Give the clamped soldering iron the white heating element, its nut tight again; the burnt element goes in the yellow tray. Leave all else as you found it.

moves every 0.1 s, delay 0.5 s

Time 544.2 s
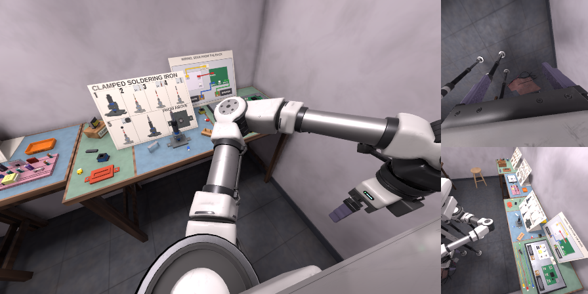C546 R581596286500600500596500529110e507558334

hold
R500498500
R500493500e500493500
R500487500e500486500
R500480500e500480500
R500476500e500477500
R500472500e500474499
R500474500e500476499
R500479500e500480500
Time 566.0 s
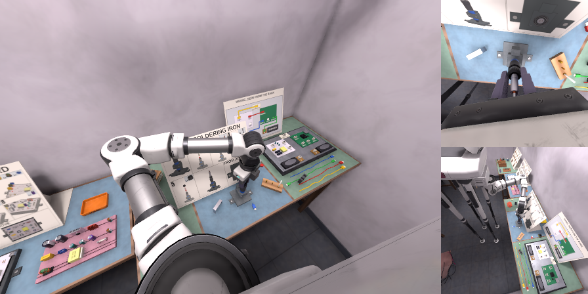C546 R524640331500600500563500578026e435576316

R501500501501438500500
R501500501501438500500
R501500501502438500500e500502500
R501500501502438501500
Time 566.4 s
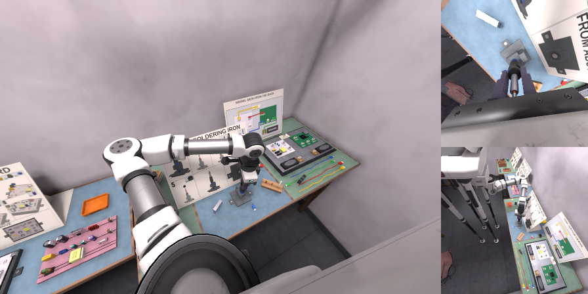C546 R524641331500600499481501598026e435578316

R501500501501438501500
R500500501501438500500
R500500501501438500500e500503500
R500500501501438500500
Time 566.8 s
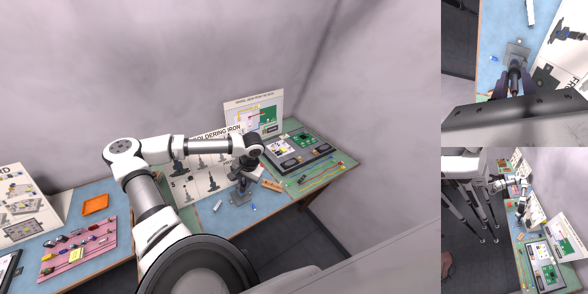C546 R524641331501600499407501538026e434578316

R500500501501440500512
R500500501500450500500
R500500501500463500500
R500500501501480500500
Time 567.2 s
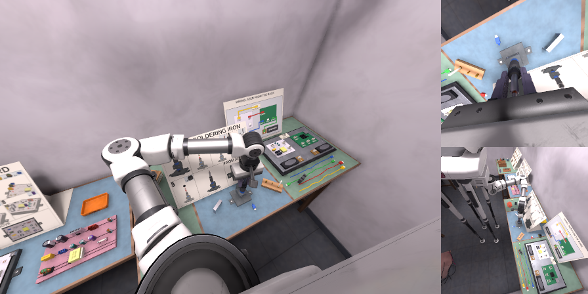C546 R523640331500600500412500453026e434578316

hold
R500500500500499500500
hold
hold
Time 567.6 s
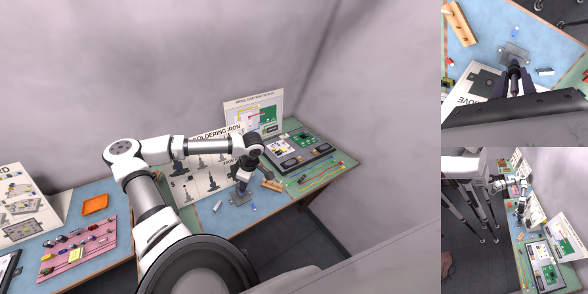C546 R523640331500600499459500409031e434579316

hold
R500500500500506500500
R500500500500515500500
R500500500500534500500e500501500
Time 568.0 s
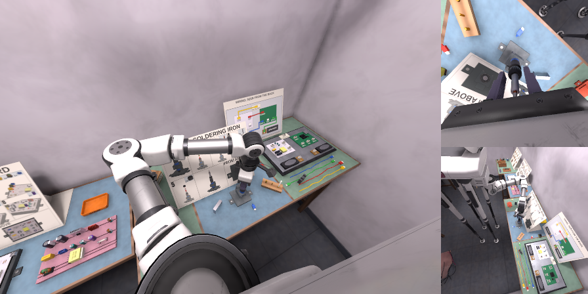C546 R524640331500600500471500404038e434579316

R500500500500551500500
R500500500500560500500
R500500500500561500500
R500500500500562501500e501500501
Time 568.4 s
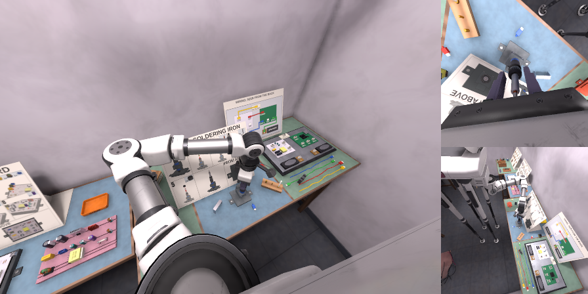C546 R524640331500600500462500408038e434578316

R500500500500562501500
R501500500499562500500
R501500500499562500500
R500500500500562500500
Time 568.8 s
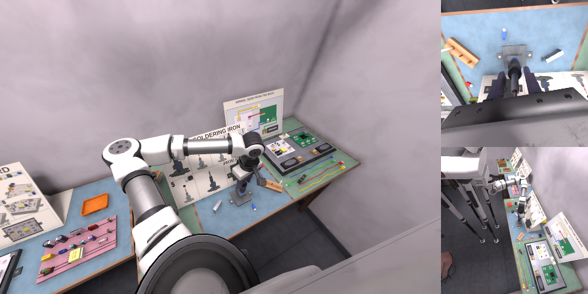C546 R524640331501600500412500452038e434578316

R500500500500561500500e500502500
R500500499499561500500
R500500499499562500500
R500500500500562500500
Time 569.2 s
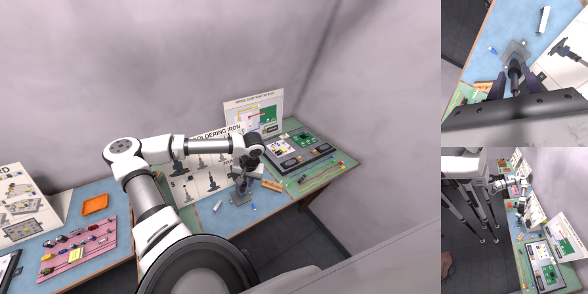C546 R524640331500600500407500537038e435578316

R500500500500562500500
R500500500500562500500e501501500
R500500500499562500500
R500500500499562500500
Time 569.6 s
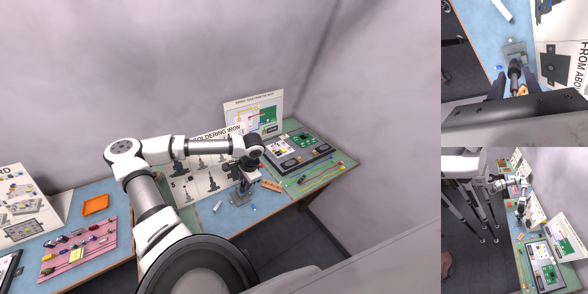C546 R524641331500600500469500595038e435579316

R499499500500561500500
R500500500500561500500
R500500500500562500500
R500501500500562500500e500503500
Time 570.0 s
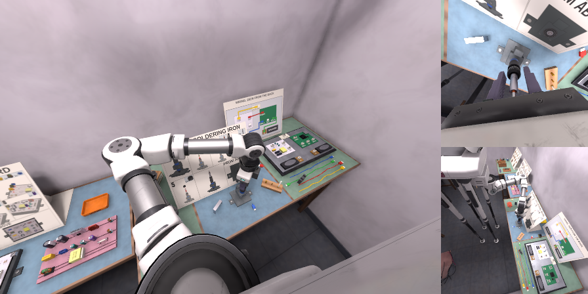C546 R524640331500600500554500584038e435577316

R499500500500562500500
R500500500500562501500
R500500500500560501500
R500500500499549500500e500502500
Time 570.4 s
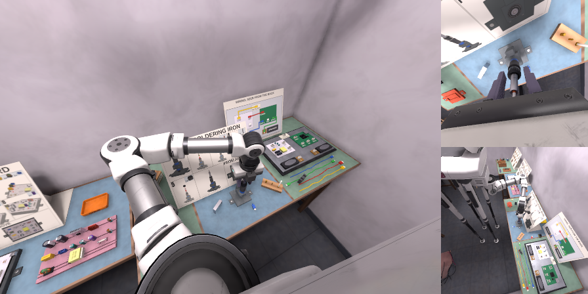C546 R524640331500600500600500502038e435576316

R500500500499535500462
R500500500500514500500
R500500500501493500500
R500500500500468500500
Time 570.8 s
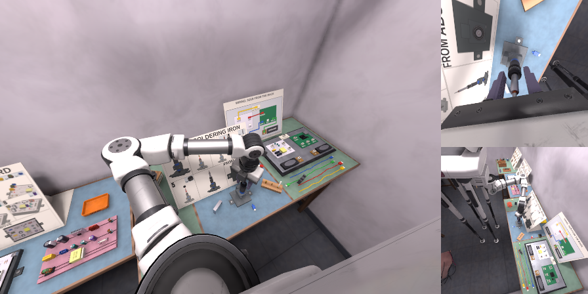C546 R524641331500600500573500432038e435577316

R500500500500449500500
R500500500500440500500
R500500500501439500500
R500500500501438500500e500503500
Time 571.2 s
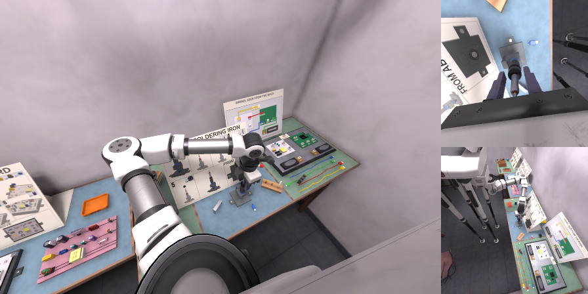C546 R524641331500600500542500409034e435577316

R501500500501438500500
R501500500500438500500
R501500500501438500500
R501500500501438500500
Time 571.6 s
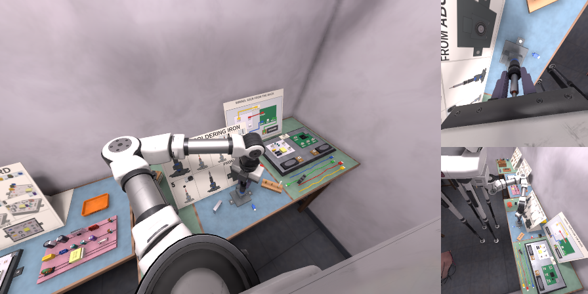C546 R524641331500600500591500458026e435577316

R501500500501438500500e499502500
R501500500501438499500
R502500501501439499500
R502500501501439500500e500503501
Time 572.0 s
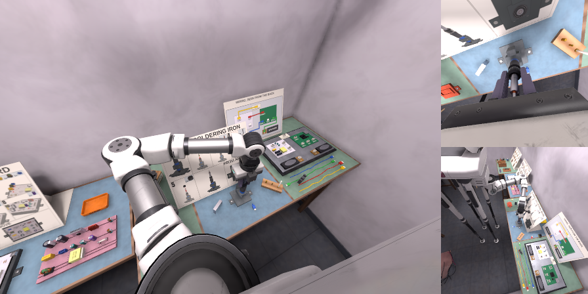C546 R524640331500600500590500544026e435577316

R502500501501438500500
R502500501501438500500
R501500501502438500500
R501500502502438500500
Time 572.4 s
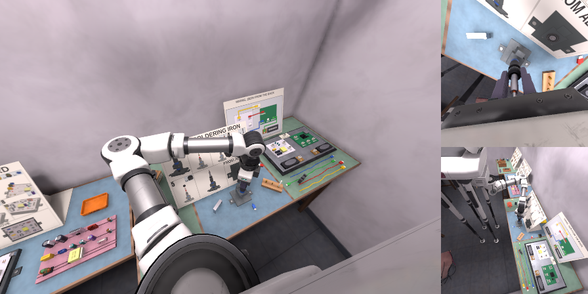C546 R524640331500600499524501597026e435576316

R501500502502438500500
R501500502502438500500
R501500502501438500500e500503500
R501500502501438500500
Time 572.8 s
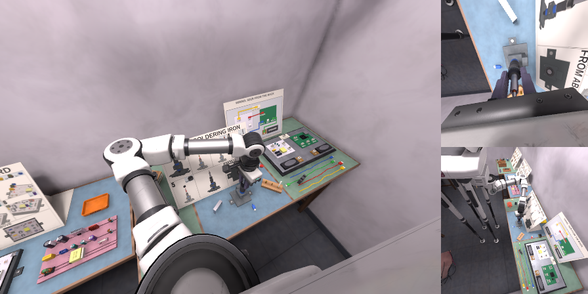C546 R524641331500600499441501580026e435578316

R500500502501438501500
R500500502501438501500
R500500502501440501512e500503501
R500500501501450501500
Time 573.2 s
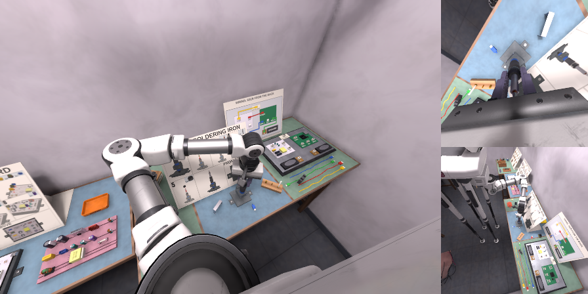C546 R524641331501600499400501495026e434578316

R500500501501463500500
R500500501501480500500
R500500501500493500500
hold
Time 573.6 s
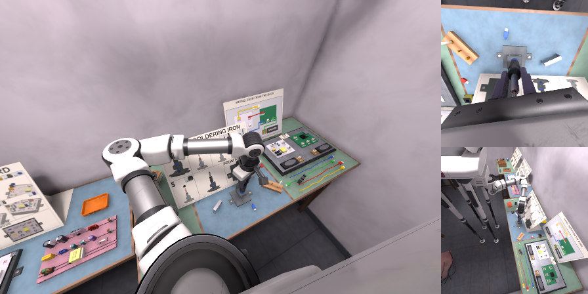C546 R524640331500600499432500427026e434578316

R500500500
hold
hold
hold
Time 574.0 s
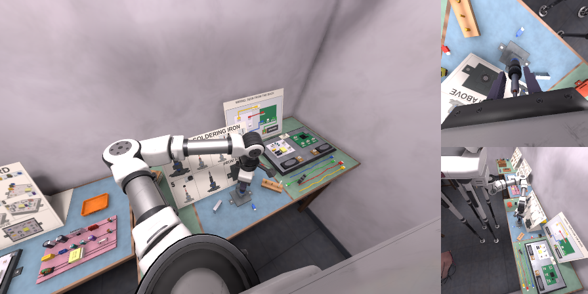C546 R524640331501600500470500405038e434579316

R500500500500506500500
R500500500500515500500
R500500500500533500500
R500500500500550500500
R500500500500560500500
R500500500500562501500
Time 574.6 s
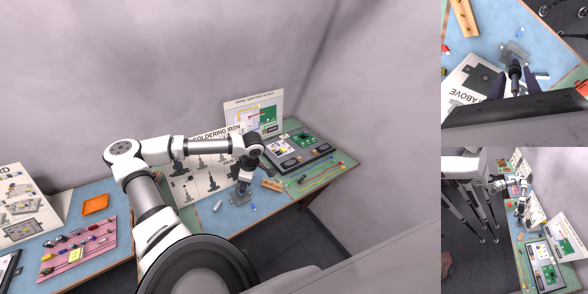C546 R524640331500600500470500405038e434579316

R500500500500562501500e501501501
R500500500499562500500
R500500500499562500500
R500500500500562500500
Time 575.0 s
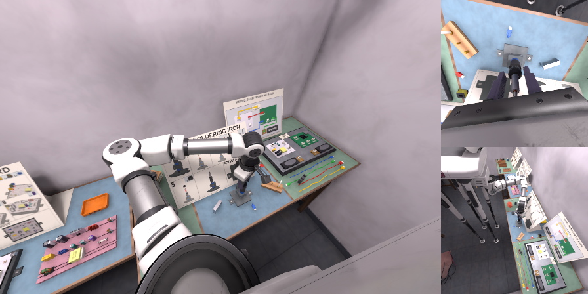C546 R524640331501600500425500434038e434578316

R501500500500562500500
R500500500499561500500e500501500
R500500500499561500500
R500500500500562500500
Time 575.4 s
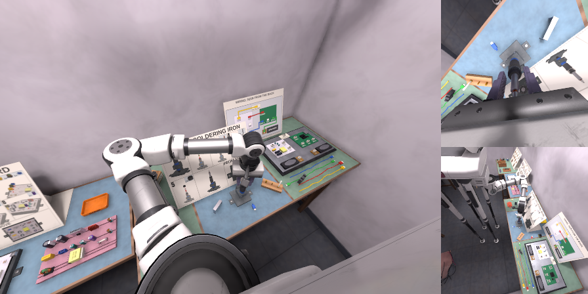C546 R524640331500600500401500516038e435578316

R500500500500562500500
R500500500500562500500
R500500500499562500500e500502500
R500500500499562500500
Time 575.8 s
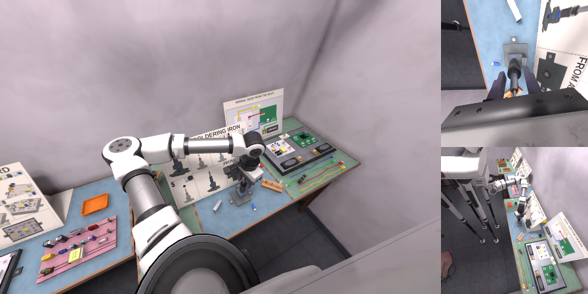C546 R524640331500600500449500586038e435577316

R500500499500561500500
R500500500500561500500
R500500500500562500500
R500500500500562500500
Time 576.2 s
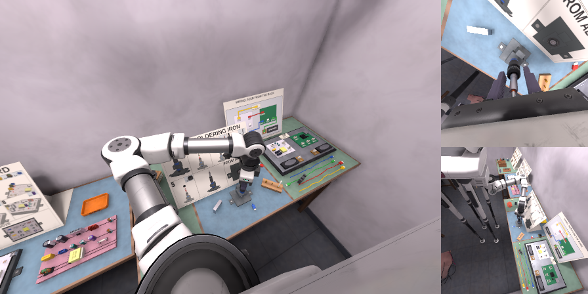C546 R524640331500600500534500594038e435576316

R499500500500562500500e499502499
R499500500500562501500
R500500500500562501500
R500500500499560500500
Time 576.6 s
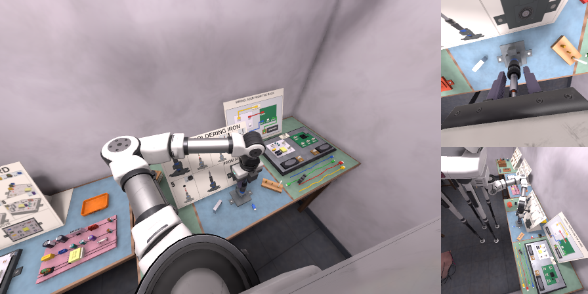C546 R524640331500600500594500535038e435576316

R500500500499549500500
R500500501500535500462
R500500500500514500500
R500500500500493500500
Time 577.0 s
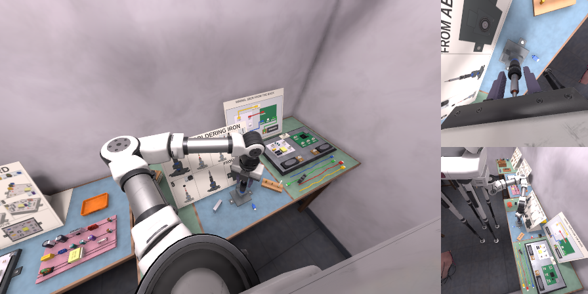C546 R524640331500600500586500449038e434576316

R500500500500468500500e500502500
R500500500501449500500
R500500500501440500500e499504500
R500500500500438500500
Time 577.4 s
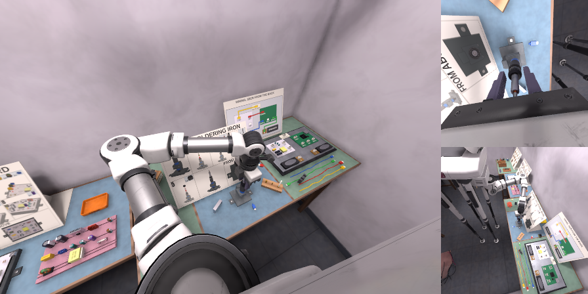C546 R524640331500600500540500409038e435575316

R500500500500438500500
R501500500500438500500
R501500500500439500500
R501500500501439500500
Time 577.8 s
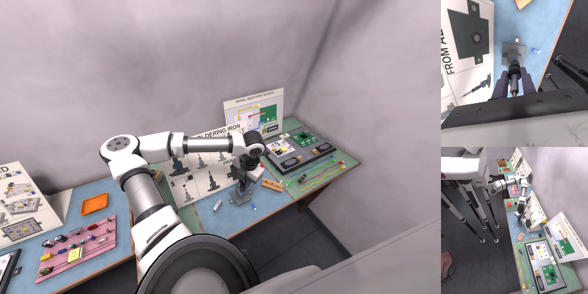C546 R524639331500600500580500440026e435575316

R501500500501438500500
R501500500500438500500
R502500500500438500500e501502501
R502500501501438500500
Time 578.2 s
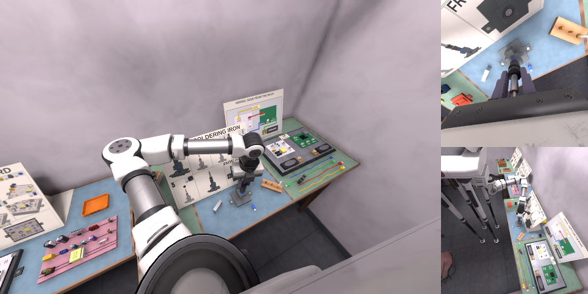C546 R524641331500600500597500523026e435578316

R502500501501438500500e501502501
R502500501501438500500
R502500501501438499500
R502500502501438499500e500504500
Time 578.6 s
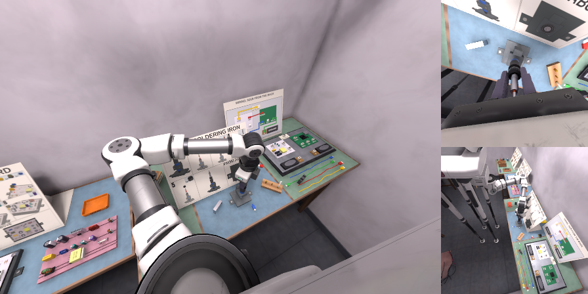C546 R523641331500600500545500589026e435577316

R502500502502438500500
R502500502502438500500
R501500502502438500500
R501500502501438500500
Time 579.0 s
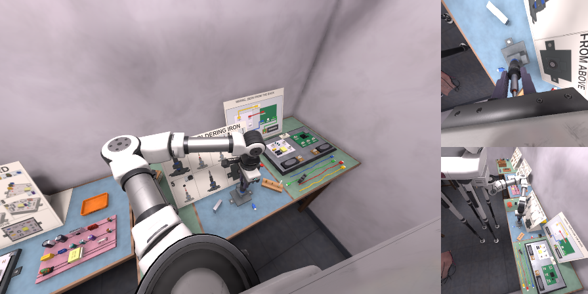C546 R523639331500600499459501591026e435576316

R501500502501438500500
R501500502501438500500
R500500502501438501500e501503501
R500500502501440501512
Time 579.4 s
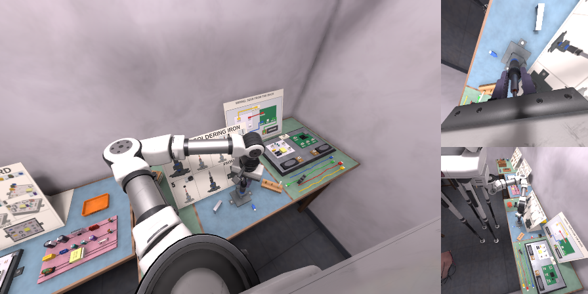C546 R524641331500600499404500527026e435578316

R500500502501451501500
R500500502501464500500
R500500502501480500500
hold
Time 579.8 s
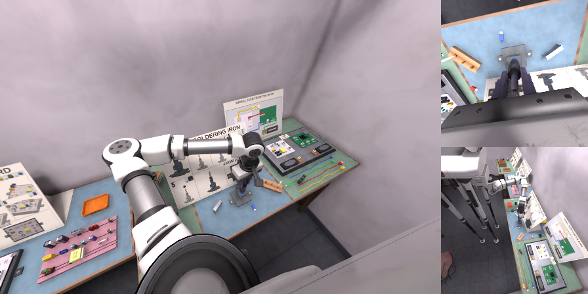C546 R524641331501600499418500443026e434578316

R500500500500499501500
hold
hold
hold
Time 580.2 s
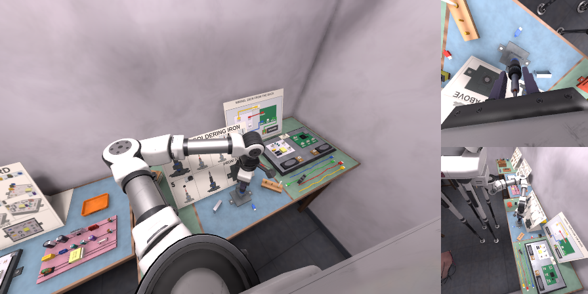C546 R524640331501600500468500405037e434579316

R500500500500506500500
R500500500500515500500
R500500500500534500500
R500500500500551500500
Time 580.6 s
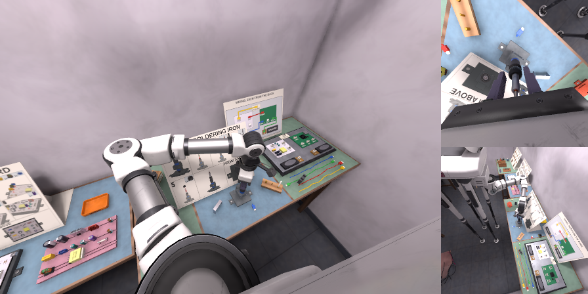C546 R524640331500600500470500405038e435578316

R500500500499559500500e500500500
R500500500499561500500
R500500500500562500500
R500499500500562500500
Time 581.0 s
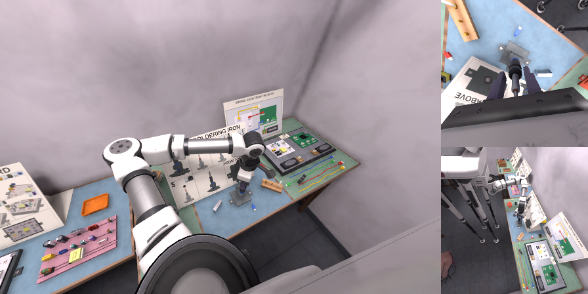C546 R524640331500600500449500414038e435578316

R500500500500562500500e501501500
R501500500499562500500
R501500500499562500500
R500499500500562500500
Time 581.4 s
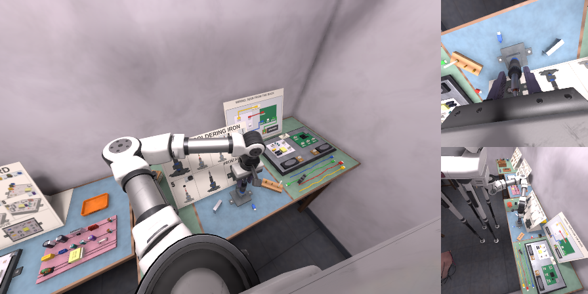C546 R524640331500600500404500472038e435577316

R500500499500561500500
R500500500500561500500
R500501500499562500500e500502500
R500500500499562500500
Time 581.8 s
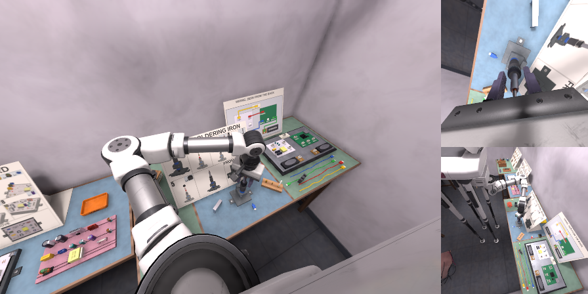C546 R524639331500600500417500556038e435576316

R500500500500562500500
R500500500500562500500
R500500499500562500500
R500500500499562500500
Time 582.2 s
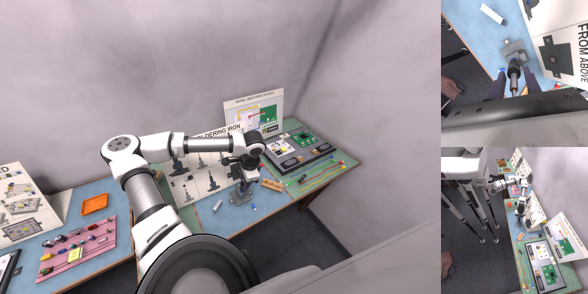C546 R524639331500600500490500600038e435575316

R499500500500561500500
R499500500500561500500e501503500
R500500500500562501500
R500500500500562501500
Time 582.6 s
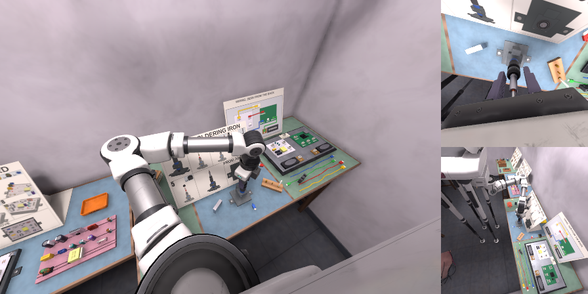C546 R524639331500600500571500571038e435576316

R500501500499562500500
R500500500499560500500e500502500
R500500500500550500500
R500500500500535500462
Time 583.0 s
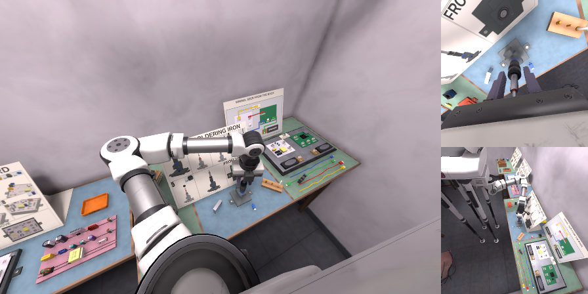C546 R524640331501600500600499491038e434577316

R499500500500513500500
R500500500500493500500
R500500500500468500500
R500500501501449500500
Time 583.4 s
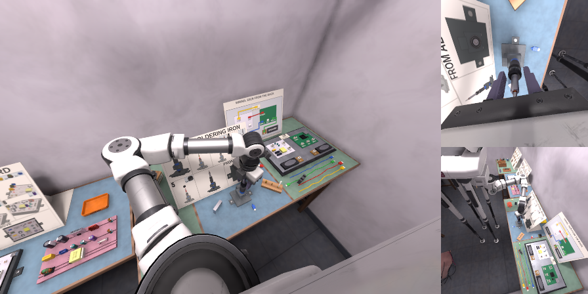C546 R524640331500600500552500415038e435577316

R500500501501440500500
R501500500500439500500e502501501
R501500500500438500500
R501500500501438500500e502502501
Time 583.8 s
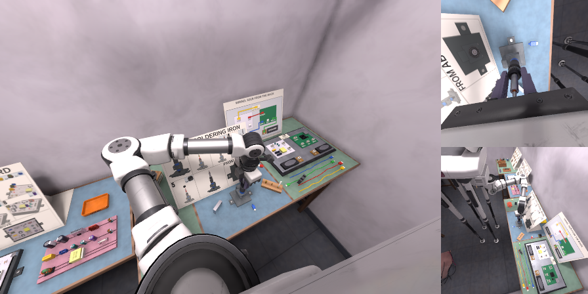C546 R524641331500600500550500413026e435577316

R501500500501438500500
R501499500501438500500
R501499501500438500500
R502499501500438500500e500501501
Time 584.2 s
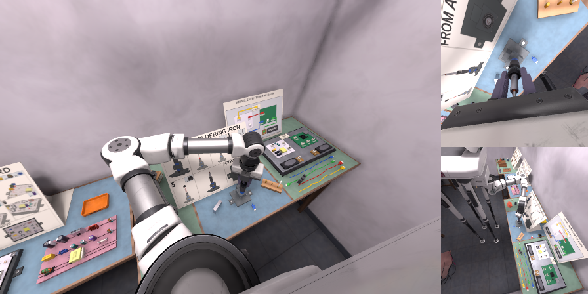C546 R524640331500600500598500479026e435576316

R502499501501438500500
R502499501501438500500
R502499501501439500500e501502501
R502499501501439499500
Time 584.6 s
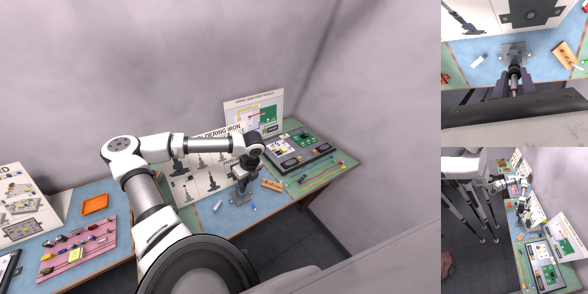C546 R524639331500600500578500562026e435576316

R502499502501438499500
R502499502501438500500
R502499502502438500500e501501501
R502499502502438500500
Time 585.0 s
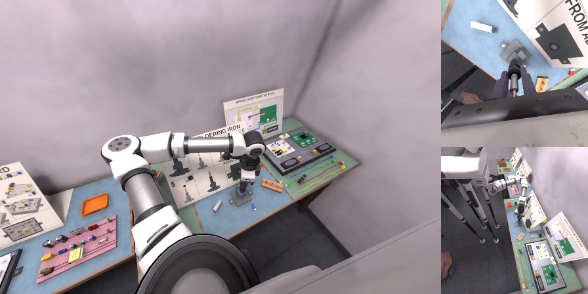C546 R524639331499600499502501600026e435576316

R501499502502438500500
R501500502501438500500
R501500502501438499500
R501500502501438500500
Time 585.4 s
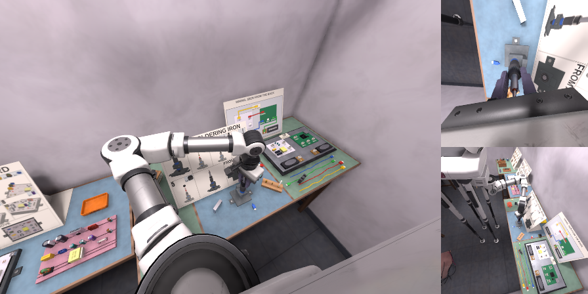C546 R524639331500600499425501566026e435576316

R500500502501438500500e501502500
R500499502501440500500
R500499501501451500500
R500499501501464500500
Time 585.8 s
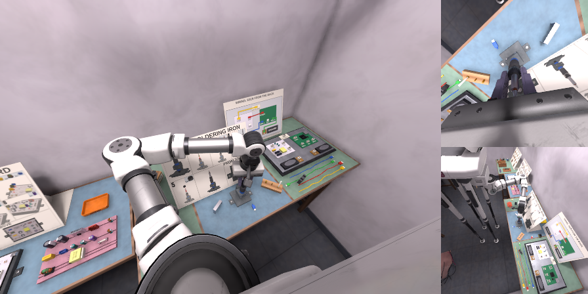C546 R524640331500600499401499483026e435577316

R500500501501480500500
hold
hold
hold
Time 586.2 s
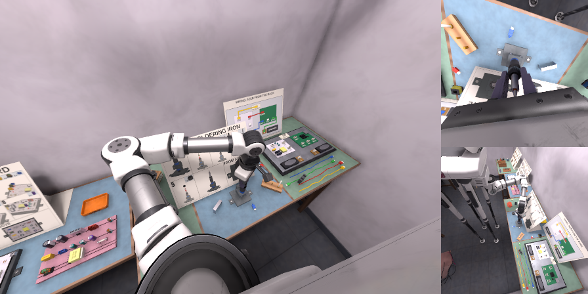C546 R524639331500600499448499415026e435577316

R500500501500500500510
R500500501500500500508
hold
hold
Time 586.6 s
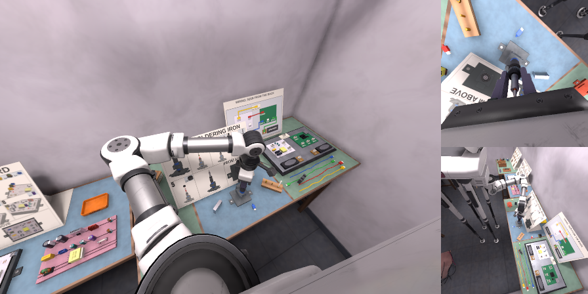C546 R524639331500600500470500405026e435576316

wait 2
R500497500
R500491500
R500487500
R500485500
